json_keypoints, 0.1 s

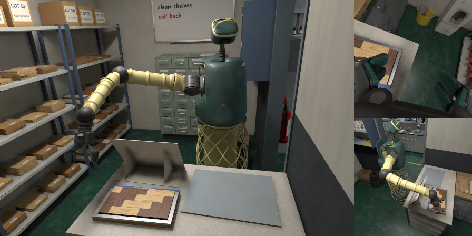R 816 -766 260, 44 -4 -90, -8 -100 1, 112. Base. Camera 1777 -173 860, -93 -10 -36, -9 99 -5
{"arm": {"points": [763.3, -760.8, 368.0, 821.0, -699.8, 259.8, 810.5, -831.4, 260.6]}, "base": [0.0, 0.0, 0.000]}

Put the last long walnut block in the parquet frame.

{"arm": {"points": [763.5, -759.8, 368.3, 821.1, -698.9, 260.0, 810.6, -830.5, 260.8]}, "base": [0.1, 0.0, 0.000]}
